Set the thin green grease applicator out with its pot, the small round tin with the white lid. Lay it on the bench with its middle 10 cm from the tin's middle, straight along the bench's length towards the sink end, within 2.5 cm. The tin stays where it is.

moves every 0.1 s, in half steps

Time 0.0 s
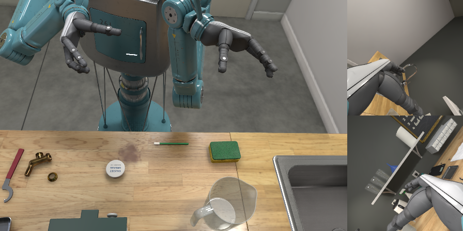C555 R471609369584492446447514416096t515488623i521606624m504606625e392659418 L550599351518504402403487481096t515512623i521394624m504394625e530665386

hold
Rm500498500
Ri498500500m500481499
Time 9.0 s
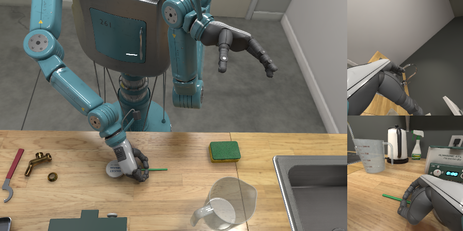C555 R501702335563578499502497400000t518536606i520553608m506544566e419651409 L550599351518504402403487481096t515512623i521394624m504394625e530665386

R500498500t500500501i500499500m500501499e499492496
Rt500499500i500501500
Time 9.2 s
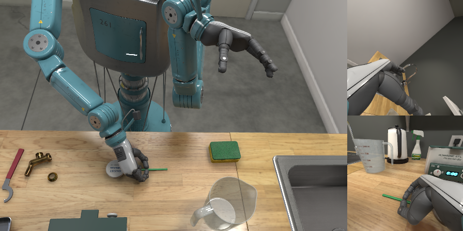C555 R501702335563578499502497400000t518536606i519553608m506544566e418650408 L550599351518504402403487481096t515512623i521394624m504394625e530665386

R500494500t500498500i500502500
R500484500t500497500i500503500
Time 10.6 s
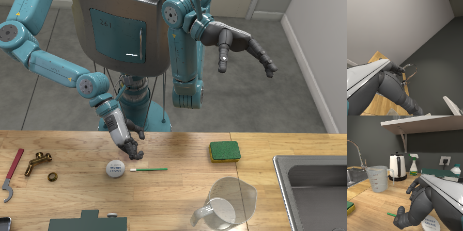C555 R498674341568572490501485401026t516518607i516575608m506544574e401644408 L550599351518505402403487481096t515512623i521394624m504394625e530665385

hold
hold
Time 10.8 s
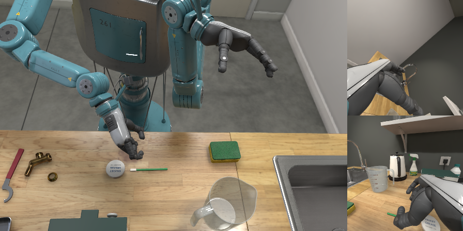C555 R498674342568572490501485401026t516518607i516575608m506544574e401644408 L550599351518504402403487481096t515512623i521394624m504394625e530665385

hold
hold
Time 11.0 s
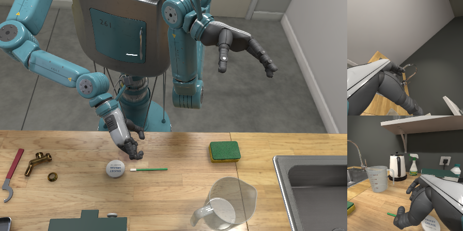C555 R498674341568572490501485401026t516518607i516575608m506544574e401644408 L550599351518504402403487481096t515512623i521394624m504394625e530665385

hold
hold
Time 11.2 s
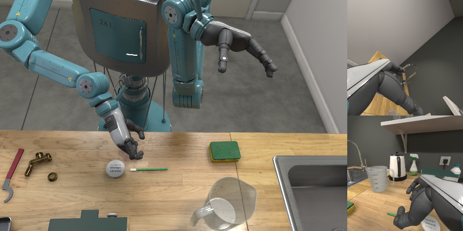C555 R498674341568572490501485401026t516518607i516575608m506544574e401644408 L550599351518504402403487481096t515512623i521394624m504394625e530665385

done
